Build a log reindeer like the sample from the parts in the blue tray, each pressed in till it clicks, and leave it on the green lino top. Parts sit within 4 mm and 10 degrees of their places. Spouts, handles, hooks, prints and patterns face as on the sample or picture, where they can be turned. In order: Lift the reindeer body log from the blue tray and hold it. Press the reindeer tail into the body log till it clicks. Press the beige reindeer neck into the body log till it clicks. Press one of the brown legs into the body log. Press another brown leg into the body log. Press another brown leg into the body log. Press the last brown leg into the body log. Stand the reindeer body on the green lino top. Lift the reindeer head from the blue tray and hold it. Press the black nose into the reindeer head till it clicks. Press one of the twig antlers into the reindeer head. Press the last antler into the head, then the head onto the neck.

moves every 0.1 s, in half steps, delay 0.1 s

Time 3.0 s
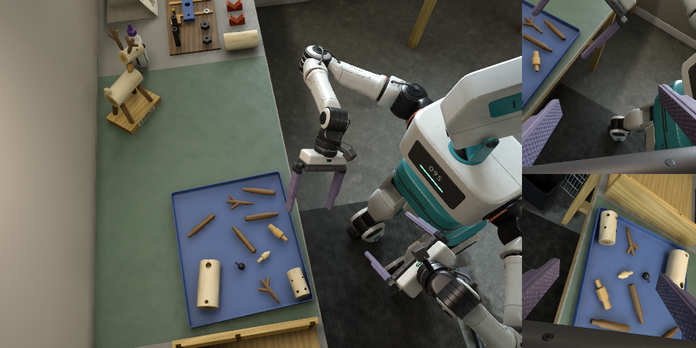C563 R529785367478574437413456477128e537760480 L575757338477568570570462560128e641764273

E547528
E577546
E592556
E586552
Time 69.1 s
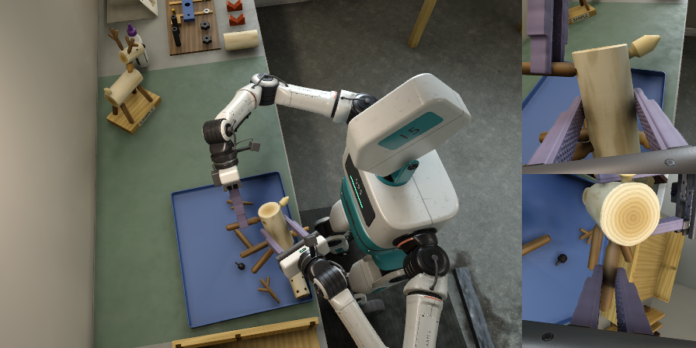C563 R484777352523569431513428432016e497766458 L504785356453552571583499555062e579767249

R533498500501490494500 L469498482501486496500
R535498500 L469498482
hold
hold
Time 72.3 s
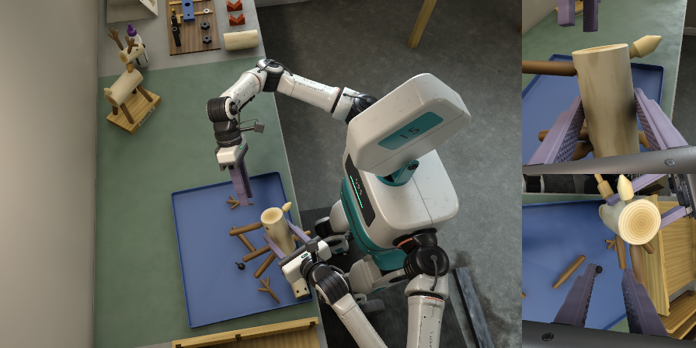C563 R486776370522578441477445420035e501761469 L506789353454553571583497556062e583769248

R503538511519522480500 L506510493500498498500
R501542502519524480500e499494496 L506510491
R499548496519524482500 L506510491
R496552491519524482500 L506510491499500498500
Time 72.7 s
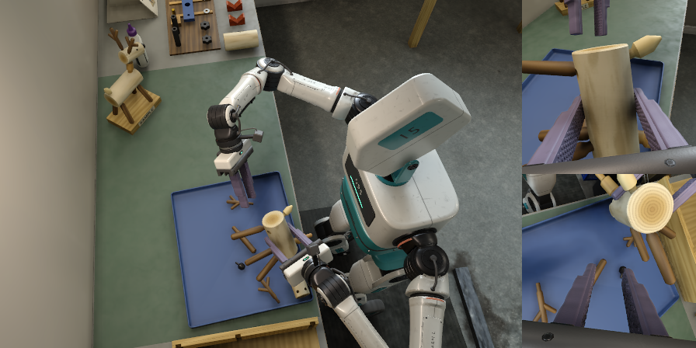C563 R486784372523582447458460419035e501761469 L507791351454553571583497556062e585770247

R492560482517524480500 L506510491
R488566474517522481500 L504508491
R487570470519522482500 L506508493500500498500
R485568468519524482500 L506510493
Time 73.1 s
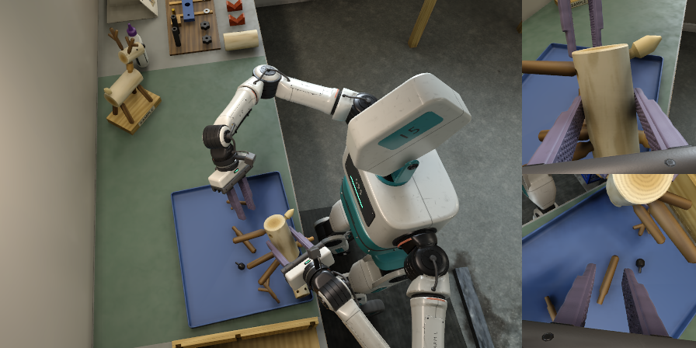C563 R484799366528585456437481424035e498763461 L508794349455555570582495556062e588770247

R485566468516522483500 L506510493
R487560470514520485500 L506508493
R491548477511516488500 L503506495500500498500
R494532484508512492500 L503504497
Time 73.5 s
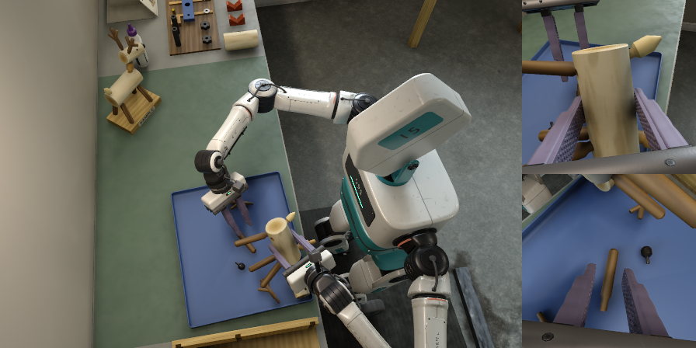C563 R481812360532586461426497433035e495767451 L509796348455555571582494556062e590771246

R496516493505506497500
hold
hold
hold
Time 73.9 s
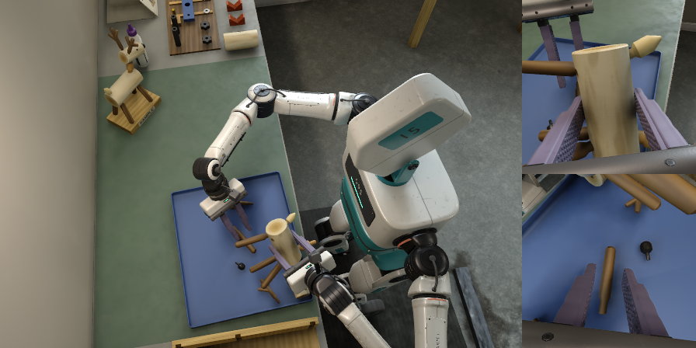C563 R481815359532587462424500435035e495768449 L509796348456555571582494556062e590771246

R506522493
R511542488
R511548488
R509542490
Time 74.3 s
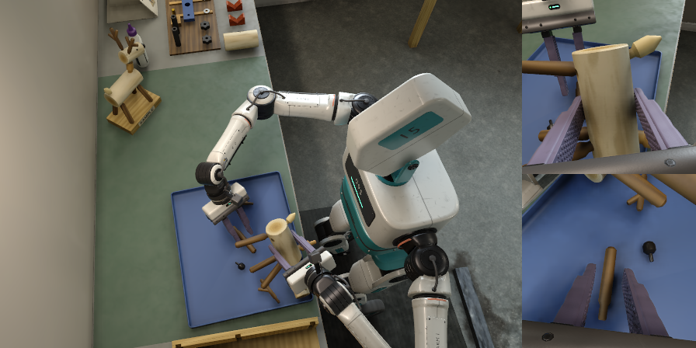C563 R482822357532587462424500435035e495771449 L509796348456555571582494556062e590771246

R509536490e499510496
R508530492
R503520495
R502510499
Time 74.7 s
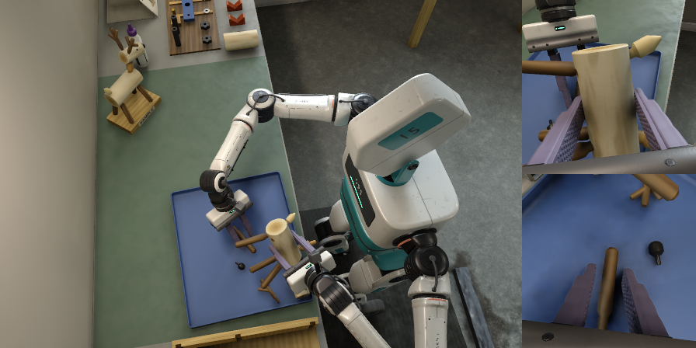C563 R484828355532587462424500435035e495773449 L509796348456555571582494556062e590771246

R500502500
R500500500
R500500500500500500465
hold
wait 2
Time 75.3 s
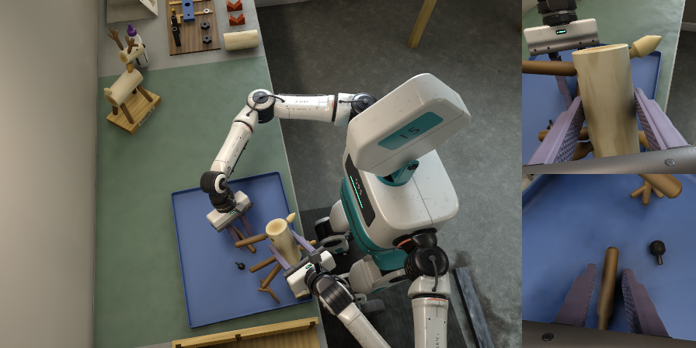C563 R484829355532587462424500435035e495774449 L509796348456555571582494556062e590771246

hold
R500500500
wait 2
R498472501
R494440507500502500500
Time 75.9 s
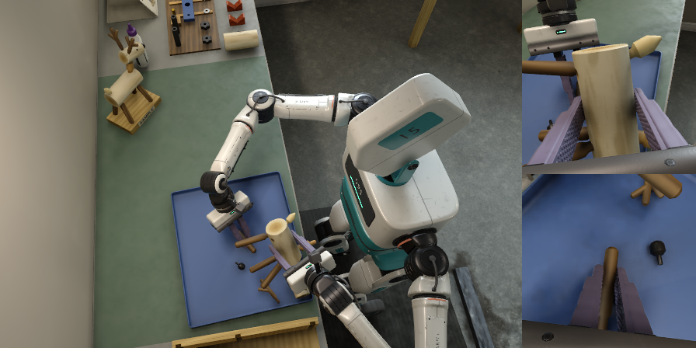C563 R484828355532587462424500435016e495773449 L509796348456555571582494556062e590771246

R487416513499508496500 L499498504
R481404520498514491500 L496496507
R473398524499522487500 L493496513499498498500
R469398527497528485500 L494494517499498496500
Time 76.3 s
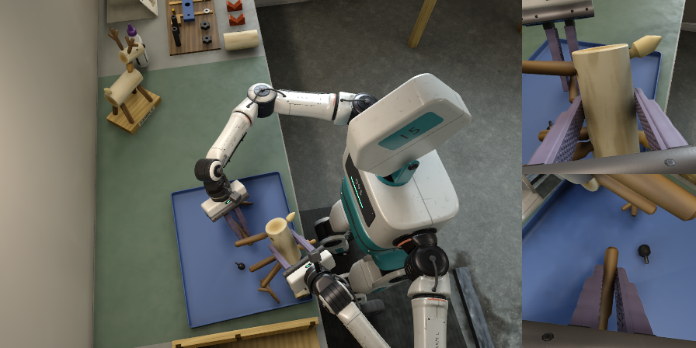C563 R481809359533585459419502441016e496765451 L509796349456555570582494557062e588771247

R466400529498530483500 L493494519501498496500
R466400529498530483500 L491494518501500496500
R467402527498532483500 L492494517501500496500
R467404527498532483500e511456507 L492494517501498496500
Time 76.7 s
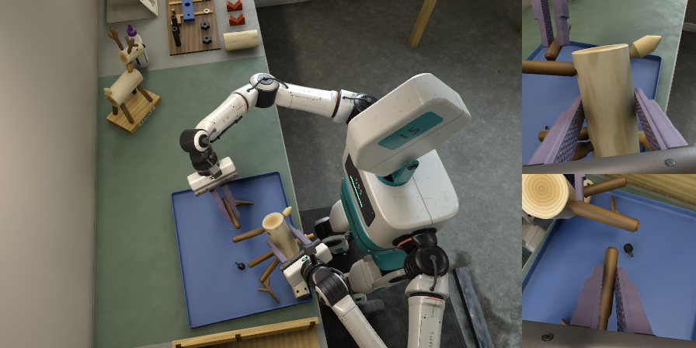C563 R474790364533581451410511458016e497759453 L507795352457557570581491557062e583770248

R470410522496532483500 L491494518
R473420516496534483500 L493492519500498498500
R480434507498534483500 L491494518501498496500
R484446500498534483500 L491494518499498496500e473484510
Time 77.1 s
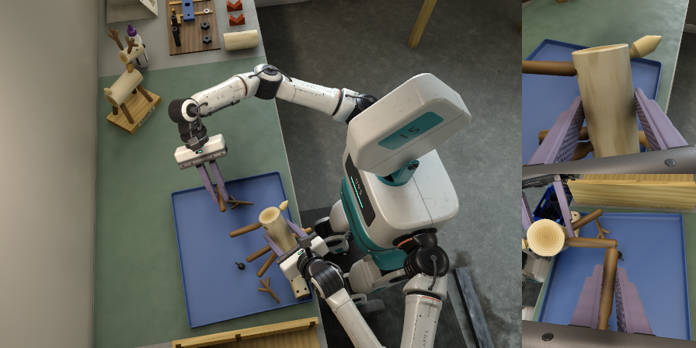C563 R467770369530575441405523481016e499751454 L505794356457558569580489558062e577769249

R490462491498534483500 L491494518499498496500
R495474486496534483500 L491492518501498496500
R501490480496532481500 L493494519
R505502472496534481500 L491494518500500498500
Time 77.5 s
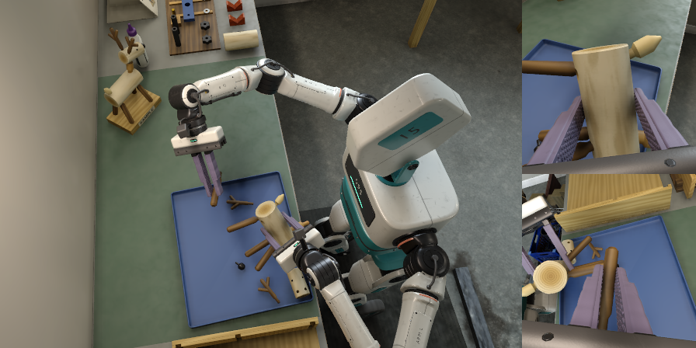C563 R465761367522570432408537508016e500748458 L503792361459559569579486560062e570767252

R511516462496534483500 L491492518501498496500
R514528458496534483500 L491492518501498496500
R517536455496534483500 L491494518499498496500
R520538451498532483500 L491494518499498496500
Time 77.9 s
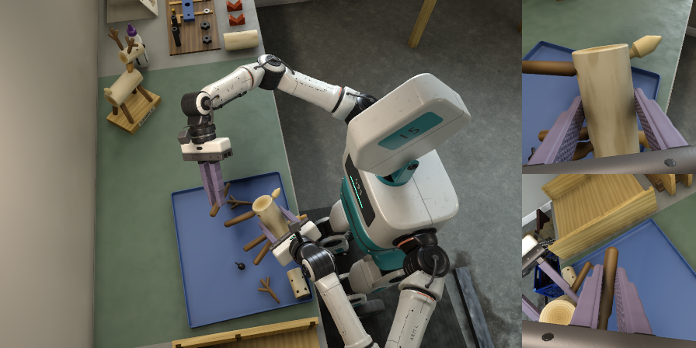C563 R467764360515566427417549527016e501750462 L502791365459560569578484560062e565765254

R520540453498532481500e505500514 L491492518
R519536455496530483500 L494494517500500498500
R518530467497526487500 L494494515501498496500
R519522482498520489500 L495496511
